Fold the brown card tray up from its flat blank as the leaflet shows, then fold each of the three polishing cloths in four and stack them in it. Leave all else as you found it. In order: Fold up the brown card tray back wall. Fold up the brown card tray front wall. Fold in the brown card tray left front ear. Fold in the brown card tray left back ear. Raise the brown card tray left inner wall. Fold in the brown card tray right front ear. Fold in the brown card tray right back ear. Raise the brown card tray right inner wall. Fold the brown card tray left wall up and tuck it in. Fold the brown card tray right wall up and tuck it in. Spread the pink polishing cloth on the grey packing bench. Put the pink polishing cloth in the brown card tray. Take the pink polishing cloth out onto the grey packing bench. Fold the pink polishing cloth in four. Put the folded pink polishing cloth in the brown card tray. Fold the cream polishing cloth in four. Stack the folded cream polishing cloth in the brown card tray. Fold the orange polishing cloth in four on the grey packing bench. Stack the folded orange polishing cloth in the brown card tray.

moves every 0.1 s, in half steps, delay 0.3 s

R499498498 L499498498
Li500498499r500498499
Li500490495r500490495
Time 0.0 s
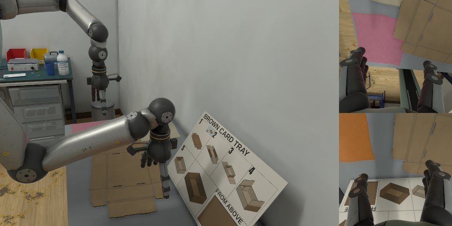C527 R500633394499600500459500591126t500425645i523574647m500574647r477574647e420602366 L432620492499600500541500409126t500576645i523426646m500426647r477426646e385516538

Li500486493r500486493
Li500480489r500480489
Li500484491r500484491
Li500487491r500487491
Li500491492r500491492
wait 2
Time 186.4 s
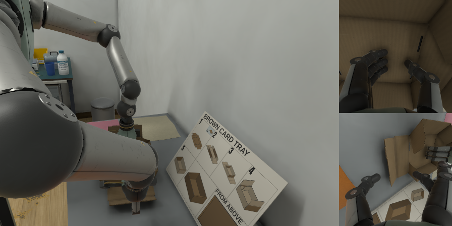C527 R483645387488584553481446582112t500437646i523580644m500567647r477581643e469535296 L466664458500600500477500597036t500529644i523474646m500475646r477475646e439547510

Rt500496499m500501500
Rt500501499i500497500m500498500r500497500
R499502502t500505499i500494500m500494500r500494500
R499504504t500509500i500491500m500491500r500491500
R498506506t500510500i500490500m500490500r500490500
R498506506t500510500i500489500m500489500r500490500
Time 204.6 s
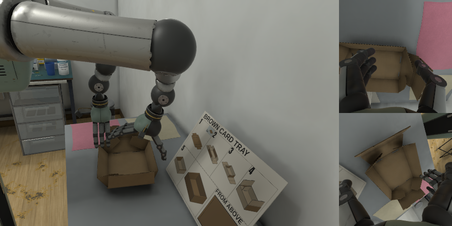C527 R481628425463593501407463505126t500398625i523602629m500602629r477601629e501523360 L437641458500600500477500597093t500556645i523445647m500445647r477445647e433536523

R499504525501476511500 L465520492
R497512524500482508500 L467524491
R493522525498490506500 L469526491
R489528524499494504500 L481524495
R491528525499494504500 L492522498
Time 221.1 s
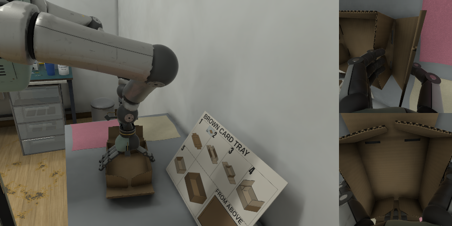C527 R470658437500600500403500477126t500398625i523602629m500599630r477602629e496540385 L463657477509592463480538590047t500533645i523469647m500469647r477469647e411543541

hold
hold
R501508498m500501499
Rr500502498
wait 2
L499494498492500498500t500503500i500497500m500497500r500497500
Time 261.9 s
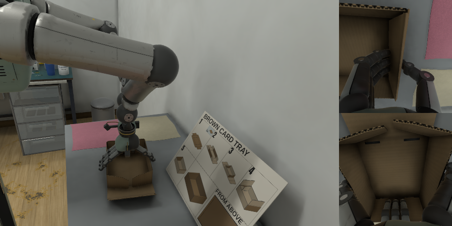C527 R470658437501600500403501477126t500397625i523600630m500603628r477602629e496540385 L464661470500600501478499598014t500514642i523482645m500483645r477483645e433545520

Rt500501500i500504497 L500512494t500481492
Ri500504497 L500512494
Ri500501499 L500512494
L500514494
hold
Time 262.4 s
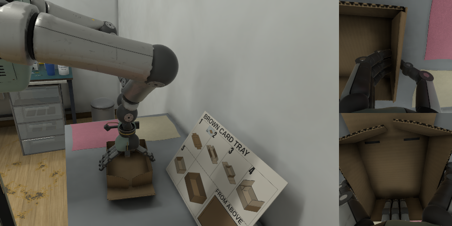C527 R470658437501600500403501477126t500398625i523602628m500603628r477602629e496540385 L464662471500600501478499598009t500513641i523485644m500485645r477486645e433545520

L500512494t500479489i500509497m500510497r500510496
Ri500501500 L500512494
Rt500499500 L500514494
Lt500479490i500509497m500511496r500511496
hold
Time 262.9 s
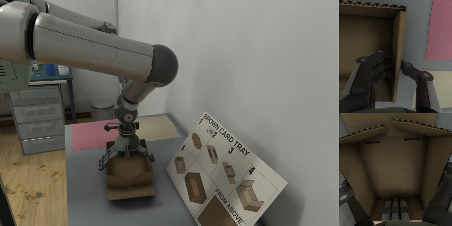C527 R470658437501600500403501477126t500398625i523603628m500603628r477602629e496540385 L464663471501600501478499598006t500511640i523487644m500487644r477488644e433546520

Ri500499500 L500514494
Ri500498500
hold
hold
Rt500501501i500503498
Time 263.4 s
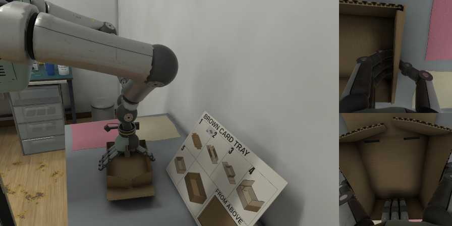C527 R470658437501600500403501477126t500397624i523602629m500603628r477602629e496540385 L464663470501600501478500598003t500509640i523488644m500488644r477488644e433546520

hold
Ri500505497 L498514493
Ri500501499 L498520493
Rt500501501 L498524493
L498526491
L498526491499500502500
Rt500502501 L498524491
L498524491
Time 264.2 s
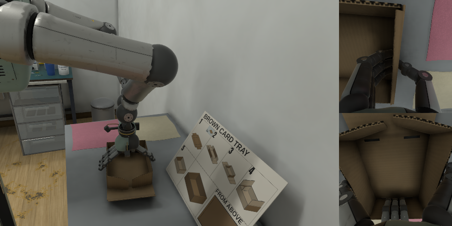C527 R470658437501600500403501477126t500397625i523602629m500603628r477602629e496540385 L464664470501600501478500598003t500509640i523488643m500488644r477488644e433547519

L498524491
L498524491
hold
hold
R499484498t500500501
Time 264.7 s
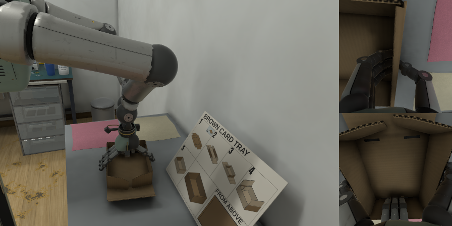C527 R470658437501600500403501477126t500398625i523601629m500603628r477602629e496540385 L465665470500600500478500598003t500509640i523488643m500488644r477488644e433547519

R499470498t500499500
R500464500
R504464499
R517456498
R524452496
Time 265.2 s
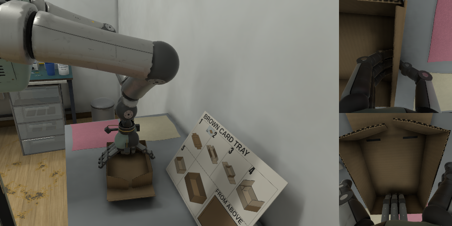C527 R470652437501600500403501477126t500397625i523601629m500603628r477602629e497537384 L465665470500600500478500598003t500509640i523488643m500488643r477489644e433547519

R519468497
hold
hold
hold
hold
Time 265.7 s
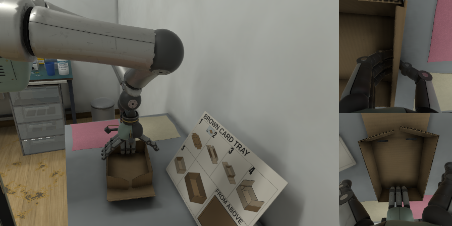C527 R474644437501600500403501477126t500397625i523601629m500603628r477602629e499531381 L465665470500600500478500598003t500509640i523488643m500488643r477489644e433547519

hold
hold
R502502499
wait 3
Rt500501501i500500501m500498501r500499501
Rt500507507i500493506m500492507r500493506
Rt500517514i500482513m500482513r500483513
Rt500524518i500475516m500476515r500477515
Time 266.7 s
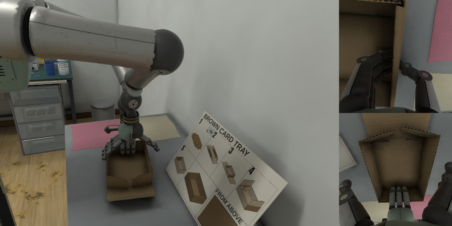C527 R474645437501600500403501477126t500398625i523602629m500601629r477601629e499531381 L465665470500600500478500598003t500509640i523488643m500488643r477489644e433547519

Rt500522515i500478513m500478513r500478513
Ri500486507m500486507
hold
Rt500504502r500497501
hold
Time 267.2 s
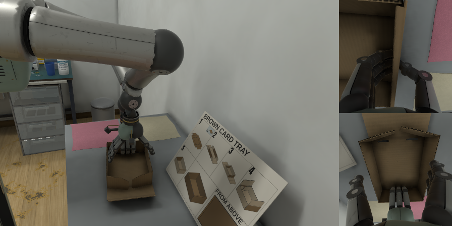C527 R474645437501600500403501477126t500421644i523575646m500576646r477576646e499531381 L465665470500600500478500598003t500509640i523488643m500488643r477489644e433547519

R508498500499500502500t500505500i500496500m500496500r500496500
R524494504499500504500t500507500i500493500m500493500r500493500
R535492510501500504500t500510500i500491500m500490500r500490500
R537494510501502504500t500511500i500490500m500490500r500490500
R535494510498502506500t500510500i500490500m500489500r500490500e500488506
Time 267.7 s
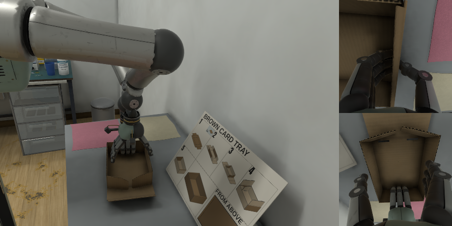C527 R476644437500600499403500477125t500428645i523570647m500570647r477570647e499530381 L465665470500600500478500598003t500509640i523488643m500488643r477489644e433547519

R535492510498500506500t500508500i500489500m500489500r500489500
R535492510498500506500t500506500i500490500m500490500r500490500
R535492508498502506500t500506500i500496500m500496500r500496500
R534494513t500506500i500496500m500496500r500496500
R531496523499500504500t500499500i500499500m500499500r500499500
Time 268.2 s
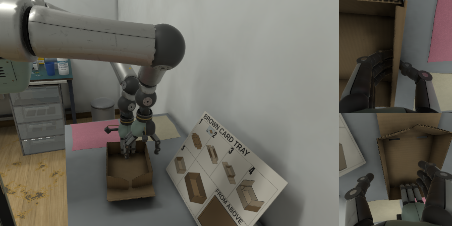C527 R486642440495600499403495477096t500440646i523555647m500554647r477554647e499528381 L465665470500600500478500598003t500509640i523488643m500488643r477489644e433548519

R525500528498500506500t500504501i500495500m500494500r500495500
R525500530500500506500t500499499i500499500m500499500r500499500
R525500530500500506500t500504499i500499500
R525500528498500506500t500504499i500498500m500499500r500499500
R518502532498500506500t500512500i500494500m500495500r500494500
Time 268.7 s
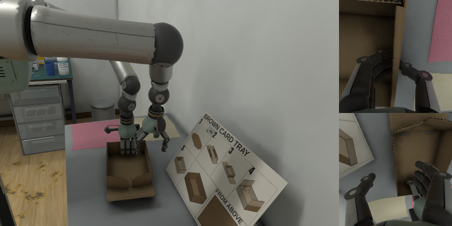C527 R494642446490599498403489478087t500444646i523550647m500549647r477550647e498528386 L465665470500600500478500598003t500509640i523488643m500488643r477489644e433548519

R506506539t500502500i500501500m500501500r500500499
R496510545i500502500m500502500r500502500
R494510544500500500500
R494510544r500502500
R496510545
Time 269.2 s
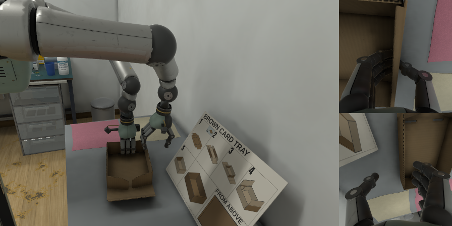C527 R496643458485599497404485478082t500450645i523549647m500550647r477549647e493531397 L465665470500600500478500598003t500509640i523488643m500488643r477489644e433548519

R496510545500500500500
R496510545499500502500
R495508540
R494506528
R495506519
